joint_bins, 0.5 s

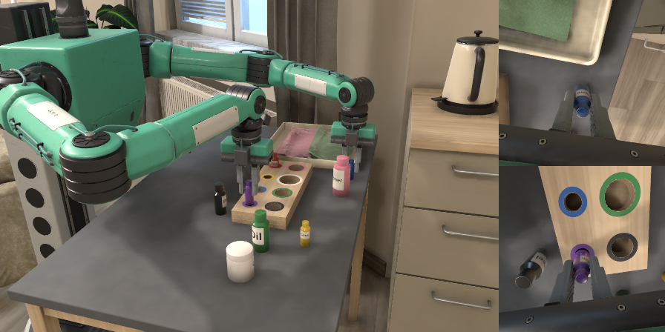R joints 84 34 -85 106 -95 93 -19, 556 -118 874, 1 -1 -100, 100 0 1, 20. L joints 83 18 -83 56 82 -90 -52, 764 144 838, 0 0 -100, 100 0 0, 20. Torso joints 539. Base. Camera 863 -1016 1355, -29 87 -41, 95 31 -4

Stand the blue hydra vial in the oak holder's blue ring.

127 128 127 128 126 127 128 35 128 128 128 128 128 128 128 36 128 128 128 128
